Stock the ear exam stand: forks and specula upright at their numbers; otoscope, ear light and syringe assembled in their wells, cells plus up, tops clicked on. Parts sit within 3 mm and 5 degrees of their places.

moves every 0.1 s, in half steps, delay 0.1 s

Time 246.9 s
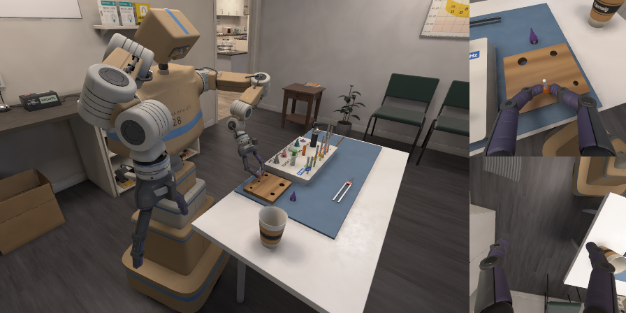C529 R468596342500600500541500591126t500426646i500574647e443521396 L531641472543571444421500438008t500511645i500486646e533565549

L547442543503486501500
L563450555503482501500
L573454564503480501500
L577456567503478501500
L574456566504478500500
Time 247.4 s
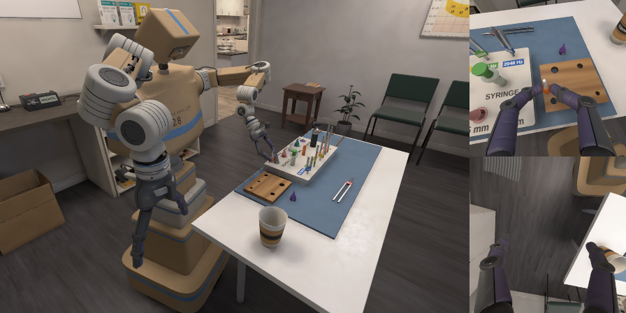C529 R468596343500600500541500591126t500426646i500574647e443521396 L548628486551572453432500426008t500511645i500486646e534555564

L574458566504478500500
L577460567503478501500e493478553
L578472569502478499500e492486551
L580488568502478499500
L580504570503478501500
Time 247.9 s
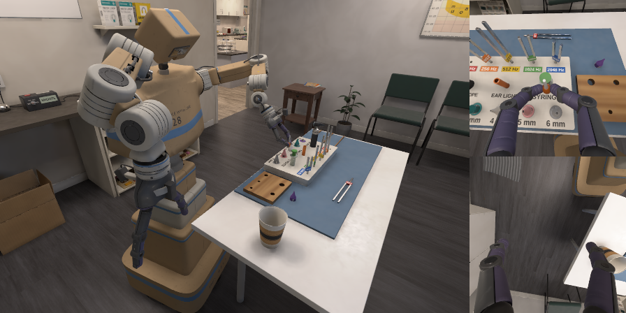C529 R467596342500600500541500591126t500426646i500574647e443521395 L569620503558574466448502415008t500511645i500486646e532550578

L580518570503478501500
L576522565503480501500
L567522560502484499500
L551516548502490499500
L534510533
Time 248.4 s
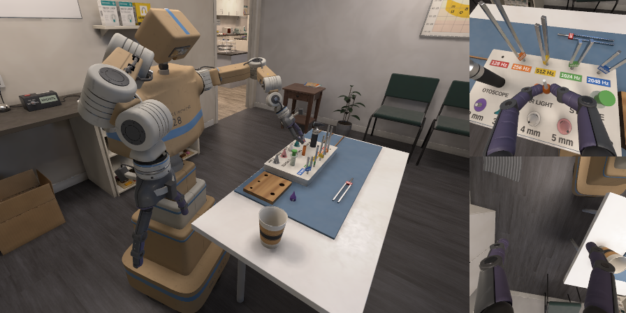C529 R468596343500600500541500591126t500426646i500574647e443521396 L588626520562575477462503408008t500511645i500486646e532556586

L516504517
hold
hold
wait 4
L497496499
hold
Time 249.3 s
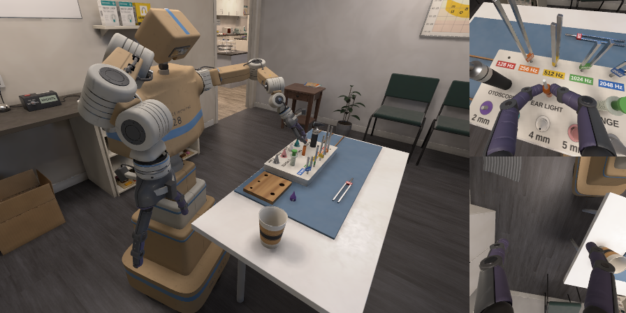C529 R468596343500600500541500591126t500426646i500574647e443521396 L590627522562575477462503408008t500511645i500486646e531557588

hold
L498498501
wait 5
L498498501499500498500
L498502501498500496500
L499506503498500496500
L499508503i500547464
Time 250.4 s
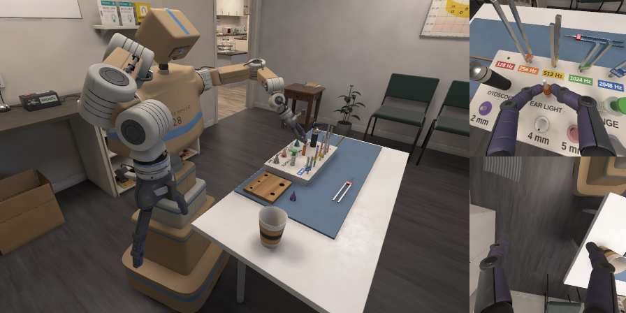C529 R468596343500600500541500591126t500426646i500574647e443521396 L590628521563574477462503408008t500511645i500486646e531557588

L499508503499500498500
L498508501
L498508501
L496508502
L496510502
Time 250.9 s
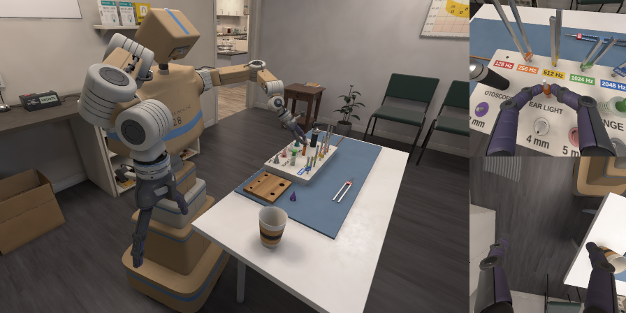C529 R468596343500600500541500591126t500426646i500574647e443521396 L590630521564573476462503408008t500511645i500486646e532559588

L496514502
L499516503
L499518503
L498522505
L496524506
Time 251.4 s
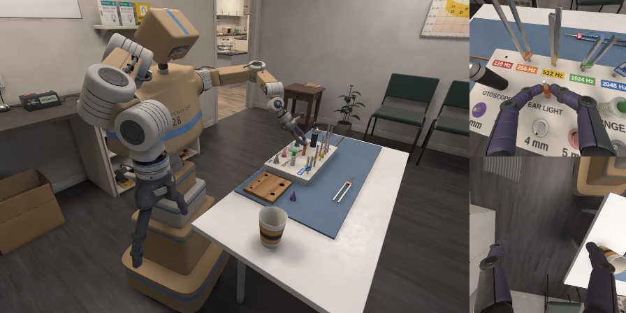C529 R467596342500600500541500591126t500426646i500574647e443522395 L590632521564573476462503408008t500510645i500486646e532560588

L498522505
L497526503t500469479i500546466
L498530505
L496534506
L496538506
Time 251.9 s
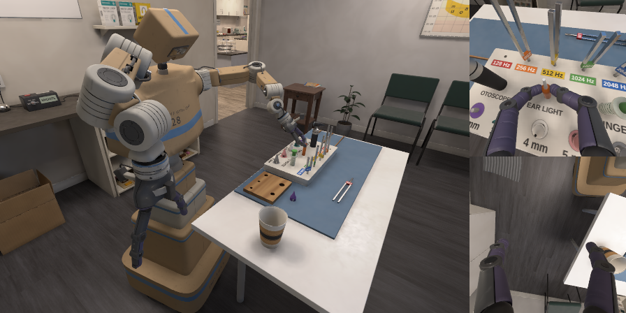C529 R467596342500600500541500591126t500426646i500574647e443522395 L590632521565572476462503407008t500510644i500485645e532561588

L501500502500500500500
L502498504
hold
hold
hold
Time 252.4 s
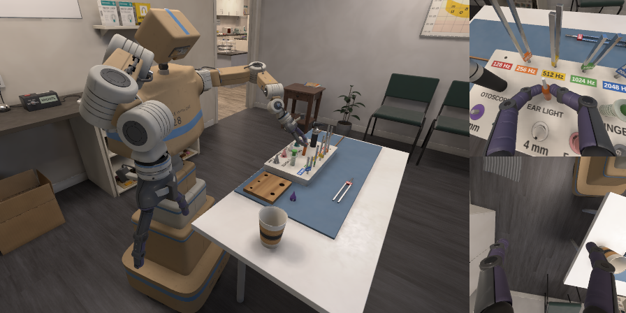C529 R468596342500600500541500591126t500426646i500574647e443522395 L591632521565572476462503407008t500510644i500485645e532561588

hold
hold
L498500501t500476487i500538478
Lt500492497i500515495
Lt500501500i500499500
L499500503t500503500i500497500
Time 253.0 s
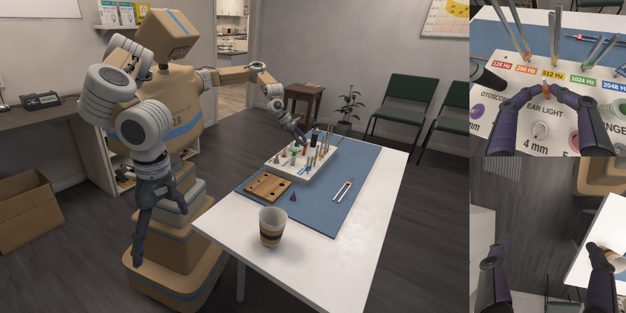C529 R468596343500600500541500591126t500426646i500574647e443521395 L591632520565572476462503407011t500511644i500484646e532561588

hold
hold
hold
L496496502
hold
hold
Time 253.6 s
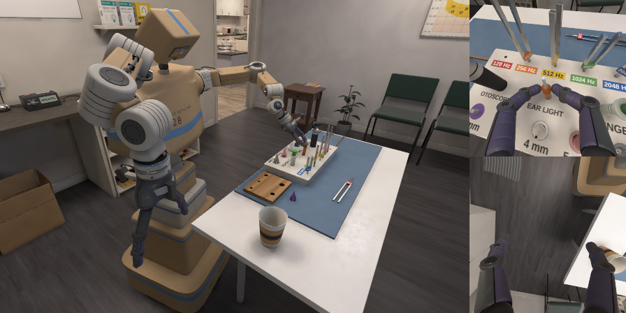C529 R468596343500600500541500591126t500426646i500574647e443521396 L591632521565572476462503407015t500514644i500482646e532561588

hold
Lt500499502i500503501
hold
Lt500498501i500504500
Lt500499499i500503499
Lt500495497i500508496
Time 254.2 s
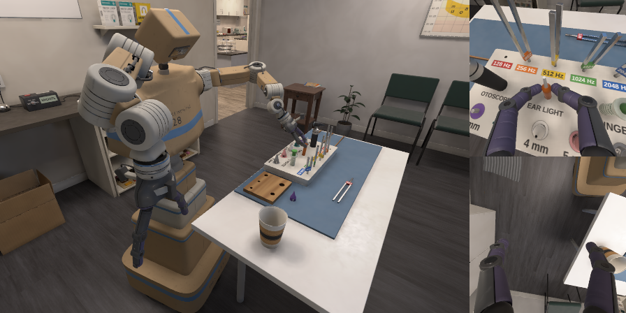C529 R468596343500600500541500591126t500426646i500574647e443521396 L591632521565572476462503407013t500513646i500483647e532561588

Lt500491496i500514494
L496498502t500490496i500515494
L493498503i500514495
hold
L494496502
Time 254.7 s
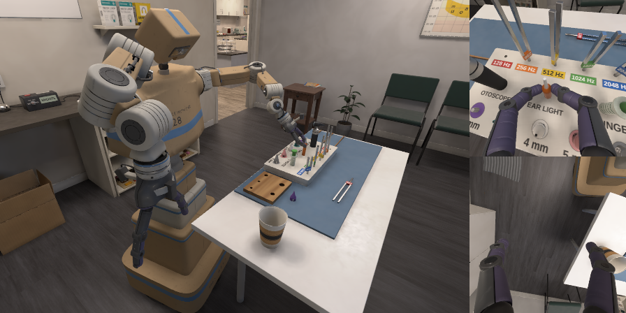C529 R468596343500600500541500591126t500426646i500574647e443521396 L590632521565572476462503407011t500512645i500485646e532561589

Lt500495498i500507497
Lt500500499i500501500
Lt500502500i500498500
Lt500504500i500496500
Lt500504500i500496500
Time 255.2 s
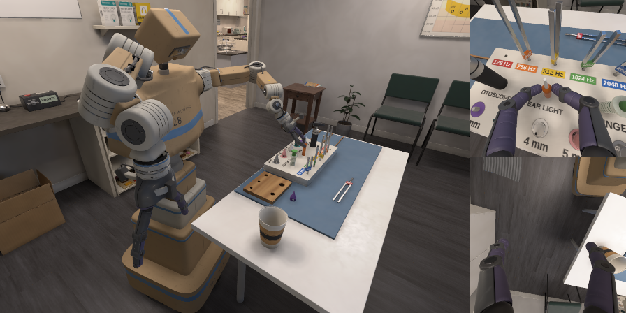C529 R468596343500600500541500591126t500426646i500574647e443521396 L590632521565572476462503407016t500515645i500483646e532561589

Lt500505500
Lt500504500
Lt500503500
hold
hold
L491490504t500501501
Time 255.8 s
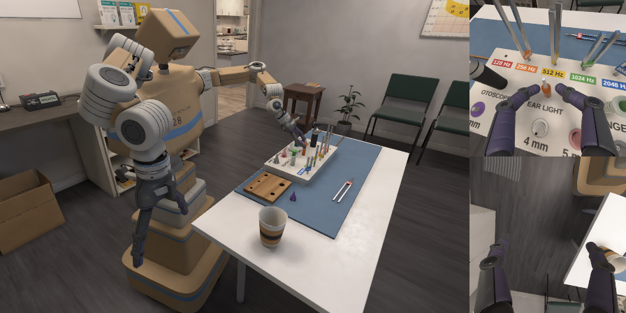C529 R468596343500600500541500591126t500426646i500574647e443521396 L590632521565572476462503407024t500521645i500480646e532561589

L483480507
L474464505500502500500i500499500
L465450495500504500500t500504500i500496500
L462448468501510502500
L465458443502514504500
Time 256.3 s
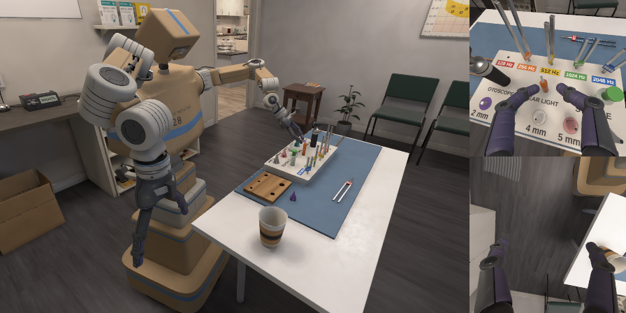C529 R467596343500600500541500591126t500426646i500574647e443521396 L583623519564572473459503409031t500524646i500477646e531556590

L465476419500518504500
L465492404499522503500
L463504400499522503500e513496429
L463510398498524501500
L463516400498524501500
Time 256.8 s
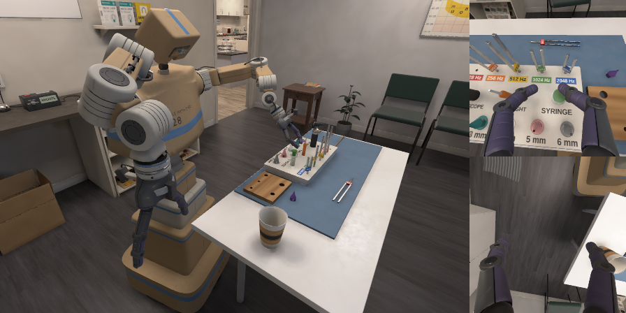C529 R468596342500600500541500591126t500426646i500574647e443521396 L574622494556573462442502418033t500525646i500476646e534553573

L465524404498522501500
L465534404497522499500
L464542407496522500500
L466546412496522500500
L468548411495522498500
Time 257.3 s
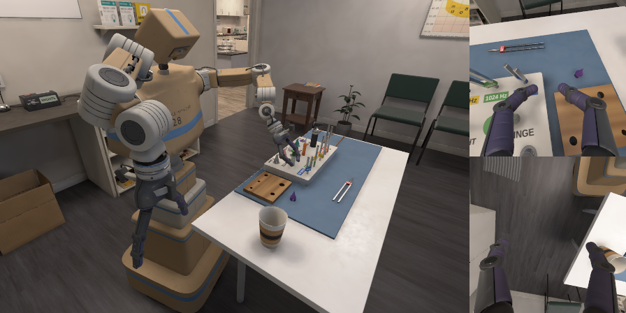C529 R468596342500600500541500591126t500426646i500574647e443521396 L565631469547573451428500431033t500525646i500476646e535561556

L470544415497518497500
L470542421497514497500
L476532440497508499500
L484520463497504499500
L493508483
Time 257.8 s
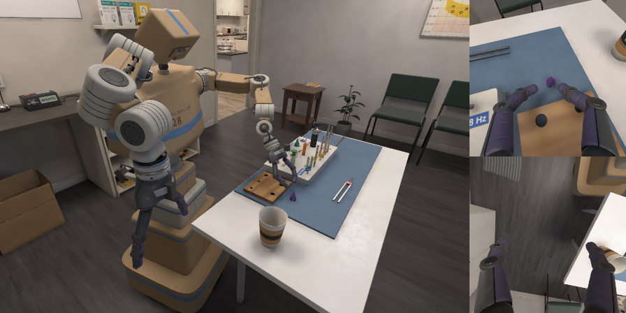C529 R468596342500600500541500591126t500426646i500574647e443521396 L559641450543571444421500439033t500525646i500476646e531569541

hold
hold
hold
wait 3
L501496506
hold
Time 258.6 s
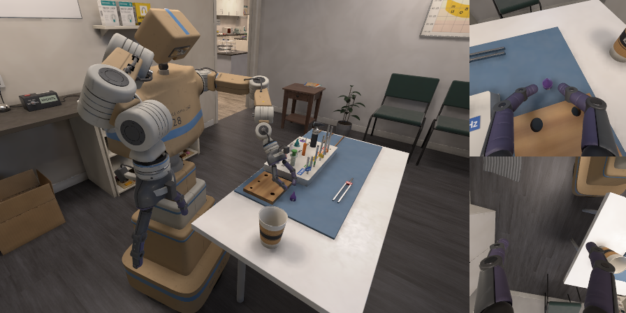C529 R468596342500600500541500591126t500426646i500574647e443521396 L559642450543571444421500439033t500525646i500476646e531570541

hold
hold
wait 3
L500504500
L502514495
L506526489
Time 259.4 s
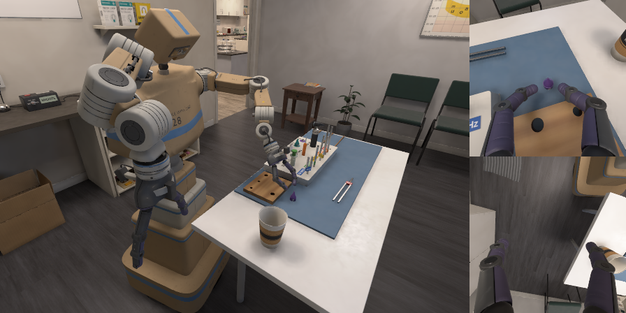C529 R468596342500600500541500591126t500426646i500574647e443521396 L559643449543571444421500439033t500525646i500476646e531571541

L511532484
L512534486
L509528490
L506520493
L503512497
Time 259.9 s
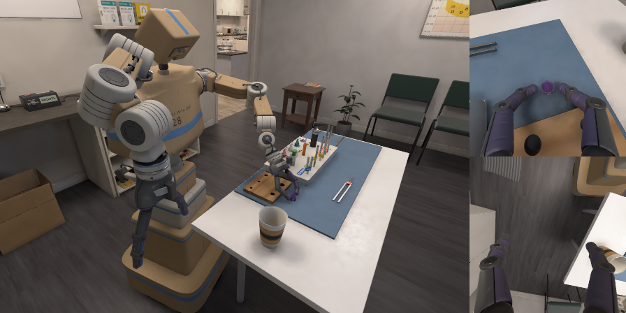C529 R468596342500600500541500591126t500426646i500574647e443521396 L562652445543571444421500439033t500525646i500476646e528577536

hold
hold
L499496503
Lt500495500i500504500
hold
Lt500495500i500504500
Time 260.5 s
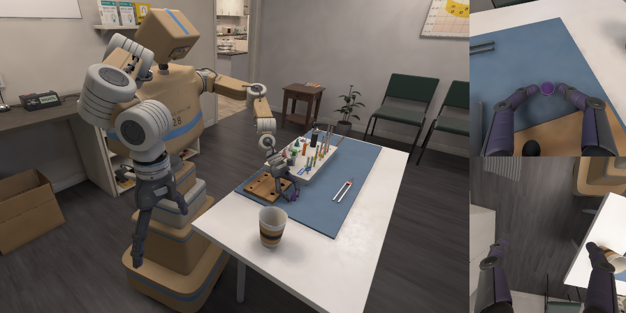C529 R468596342500600500541500591126t500426646i500574647e443521396 L562652445543571444421500439027t500522646i500478646e528577535

Lt500495500i500504500
Lt500495500i500504500
Lt500495500i500504500
Lt500497499i500504499
Lt500493497i500512496
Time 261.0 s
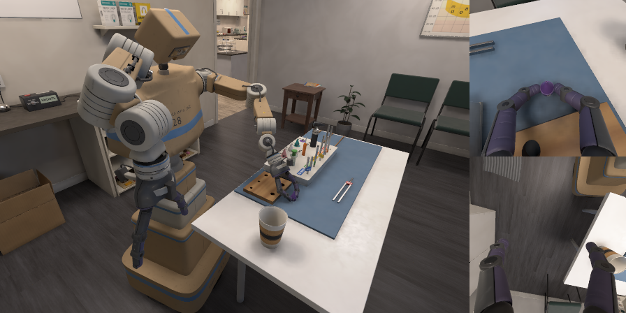C529 R468596342500600500541500591126t500426646i500574647e443521396 L562652445543571444421500439020t500517647i500481647e528577535

Lt500488494i500519492
Li500519492
Lt500487495i500519492
hold
Li500519493
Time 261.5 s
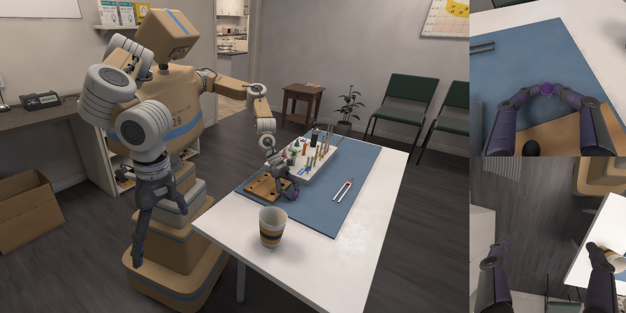C529 R468596342500600500541500591126t500426646i500574647e443521396 L562652445543571444421500439017t500516646i500483646e528577535

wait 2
L501486506500498500500
L501474513500496500500
L507458532500490500500
L511448552500484500500
L515440570500478500500
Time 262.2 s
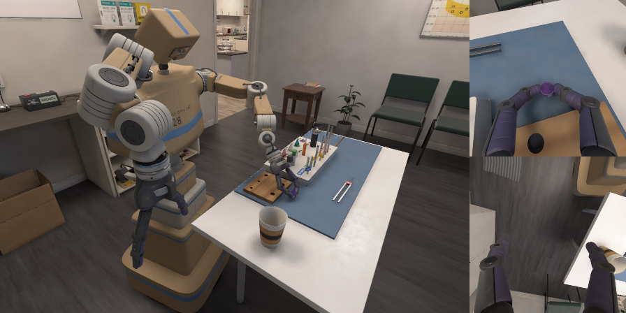C529 R468596342500600500541500591126t500426646i500574647e443521396 L564647449546571446424500435017t500516646i500483646e531572540

L516440582500472500500
L518438588500470500500
L517438591500470500500
L515438591500468500500
L515442591500468500500
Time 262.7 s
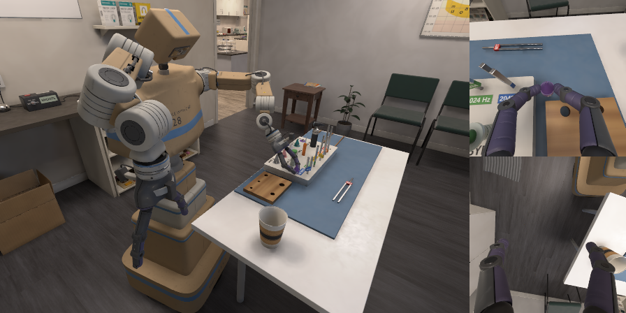C529 R468596342500600500541500591126t500426646i500574647e443521396 L568631471557570458441500419017t500516646i500483646e534562553

L515446596503466501500
L516456598503466501500e497452523
L516470602502464499500e492440521
L517486604502464499500e488438518
L517502604501464502500e487448516
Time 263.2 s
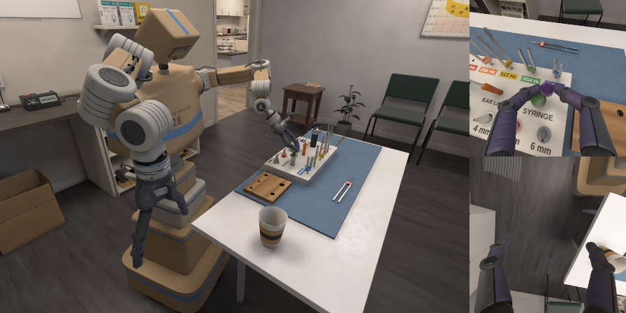C529 R467596342500600500541500591126t500426646i500574647e443521395 L572621496567570477467500405017t500516646i500483646e533549561

L521510609501462502500e490462517
L520512607502462499500
L521514604502464499500e498492520
L523518603501464502500e499498522
L527516604501464502500e500502524
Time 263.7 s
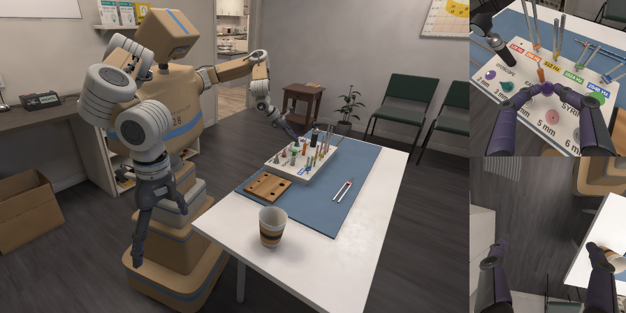C529 R468596342500600500541500591126t500426646i500574647e443521395 L578624524571571499499500400017t500516646i500483646e532544568

L531516602502464499500
L536516598502464499500
L543522595500466500500
L548526586500472500500
L556534578502478499500
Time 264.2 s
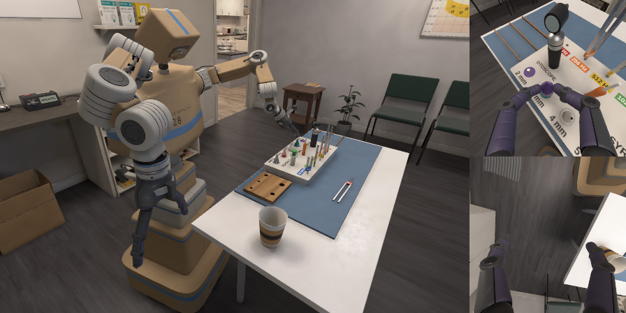C529 R468596342500600500541500591126t500426646i500574647e443521395 L588630549567571521530500405017t500516646i500483646e532549577

L555538561502486499500e507548521
L544532542e507548521
L528522525e503538518
L514510512e504524509
L503500503499500498500
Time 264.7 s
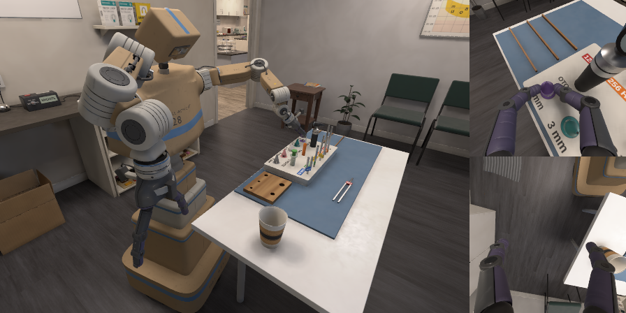C529 R468596343500600500541500591126t500426646i500574647e443521396 L599638562565571528539501408017t500516646i500483646e533558582

hold
hold
hold
L498498501
hold
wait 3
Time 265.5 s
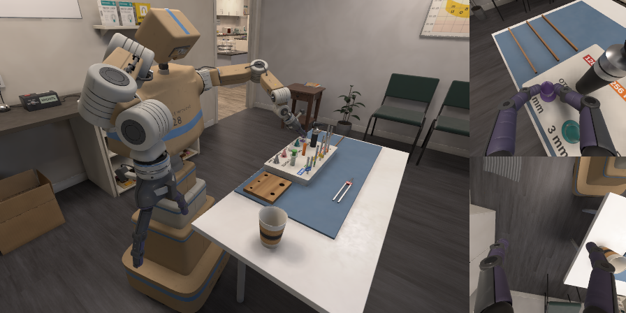C529 R468596343500600500541500591126t500426646i500574647e443521396 L600638562565570528539501408017t500516646i500483646e533558582

L496498500
L495498498
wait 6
L498498501
L499502503
L499506503
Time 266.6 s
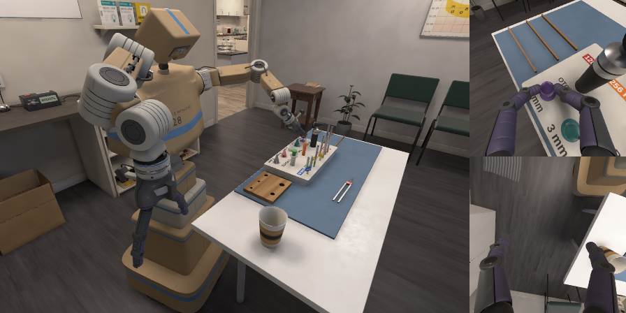C529 R468596343500600500541500591126t500426646i500574647e443521396 L600639561565571528539501408017t500516646i500483646e533558582

L498508501
L498508501
L498508501
L496508502498500501500e502516504
L496508502e498520505
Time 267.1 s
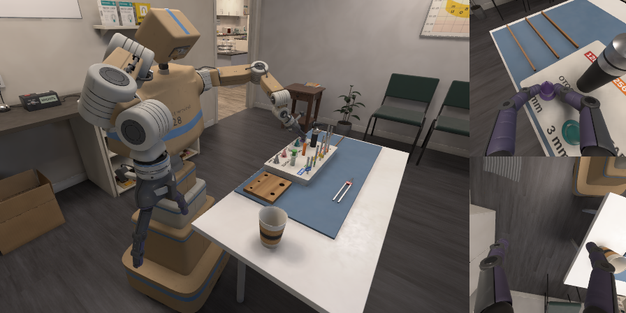C529 R468596343500600500541500591126t500426646i500574647e443521396 L599642561565571528539500408017t500516646i500483646e533561582

L499508503e501516502
L498506501
L498504501
hold
hold
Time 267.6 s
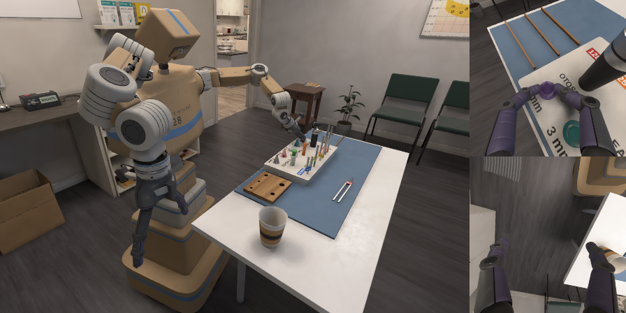C529 R468596343500600500541500591126t500426646i500574647e443521396 L600644561565571527539500408017t500516646i500483646e533563582

Lt500490496i500514495
Lt500497499i500505499
Lt500501500i500499500
Lt500503500i500497500
Lt500505500i500495500
Lt500507500i500494500
Lt500505500i500496500
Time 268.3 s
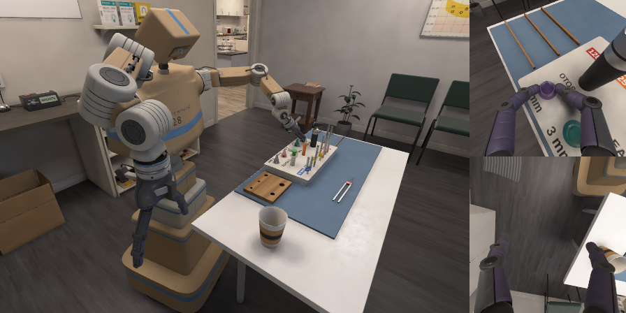C529 R468596343500600500541500591126t500426646i500574647e443521396 L600644561565571527539500408026t500521646i500479646e533563582

Lt500504500
Lt500501500
hold
Lt500499500
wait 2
L491490500
L485482496
L477466492
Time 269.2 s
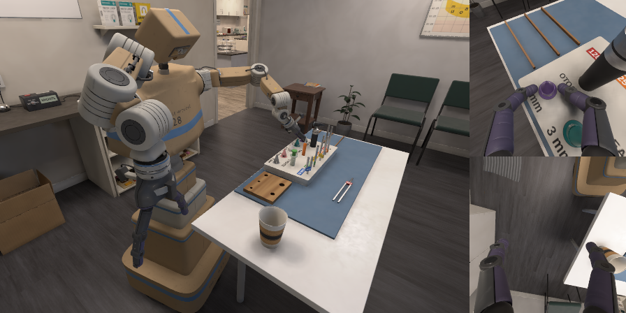C529 R468596343500600500541500591126t500426646i500574647e443521396 L599643561565571527538500408032t500524646i500476646e533562583

L474452490
L475432491
L482418495e494452496
L490408498e489432490
L495398498e483422490
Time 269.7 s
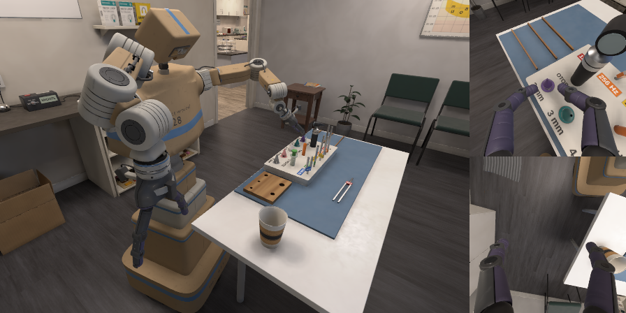C529 R468596343500600500541500591126t500426646i500574647e443521396 L594628559565571527538500408032t500524646i500476646e531551584

L498402501e478424490
L498412501e479438492
L498434501e483452490
L498460501e486464488
L499478503
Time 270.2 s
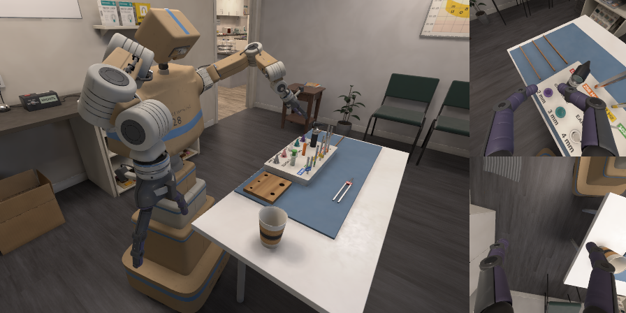C529 R468596343500600500541500591126t500426646i500574647e443521396 L593607559565571527539500408032t500524646i500476646e526535583

hold
hold
hold
L498498501 B501500497
B502499489
B504498477
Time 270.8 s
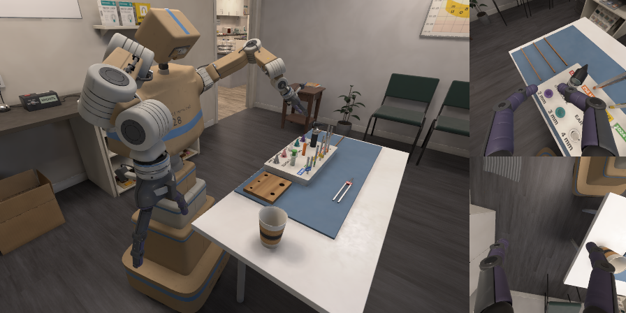C529 R467596342500600500541500591126t500426646i500574647e442521395 L594605558565571527538500408032t500524646i500476646e527534581

B507496464
B509495453
B511494444
B513493434
B514493428
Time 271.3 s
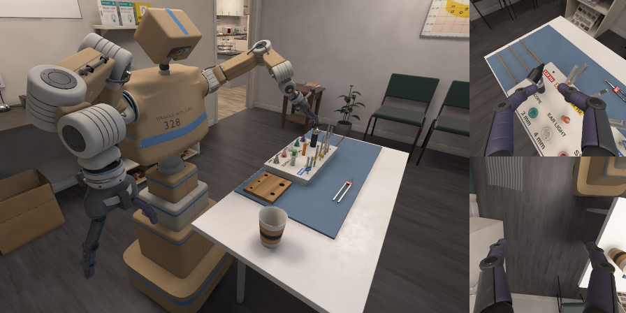C529 R443596334500600500555500583126t500426646i500574647e425521389 L603605526568571516523500403032t500524646i500476646e542534557

B514492423
B515491419
B515491420
B516492419
B515492424
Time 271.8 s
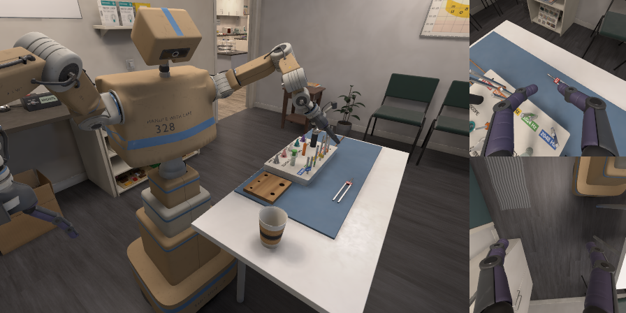C529 R399596328500600500577500564126t500426646i500574647e397521387 L607605469570571496495500400032t500524646i500476646e557534515

B513493430
B512493436
B510494447
B508496458
B506497469
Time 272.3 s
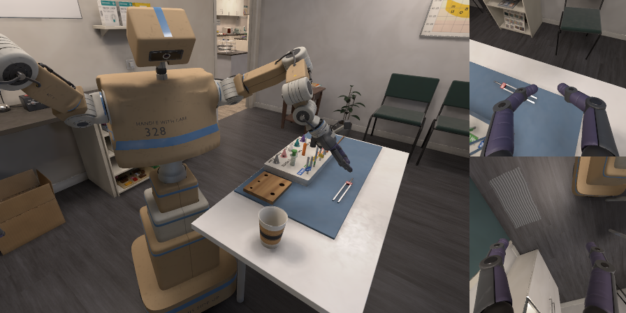C529 R363596333500600500589500545126t500426646i500574647e376521390 L597605422568571481472500404032t500524646i500476646e559534481

B504498481
hold
hold
hold
hold
